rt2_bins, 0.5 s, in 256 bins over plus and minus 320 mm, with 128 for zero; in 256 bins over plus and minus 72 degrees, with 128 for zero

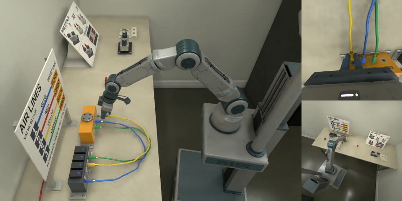R 689 101 57, 31 6 -95, -19 98 0, 14. Base. Camera 361 852 976, 8 -70 -71, -99 -15 4

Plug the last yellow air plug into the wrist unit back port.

0 136 130 128 128 128 128 255 128 128 128
